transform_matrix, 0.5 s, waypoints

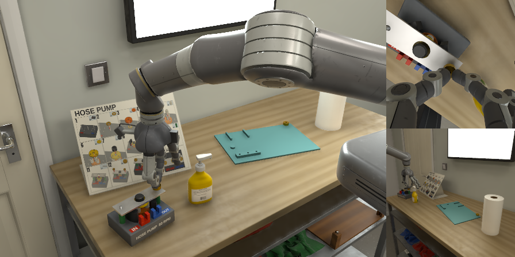R 486 451 954, 0 0 -100, 77 -64 0, 1, tips 0 -12 176, 30 102 173, 0 12 179, -30 100 174. Base. Camera -308 716 1535, 80 -38 -46, -44 -90 -1
matrix: 0.638 0.770 -0.003 0.486 0.770 -0.638 0.001 0.451 -0.001 -0.003 -1.000 0.954; gripper: 0.001; thumb: 0.000 -0.012 0.176; index: 0.030 0.102 0.173; middle: 0.000 0.012 0.179; ring: -0.030 0.100 0.174
base: 0.000 0.000 0.000

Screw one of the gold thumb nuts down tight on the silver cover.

matrix: 0.058 0.998 0.000 0.486 0.998 -0.058 -0.002 0.451 -0.002 0.000 -1.000 0.956; gripper: 0.011; thumb: 0.000 -0.019 0.175; index: 0.030 0.124 0.157; middle: 0.000 0.016 0.178; ring: -0.030 0.125 0.157
base: -0.001 0.000 0.000
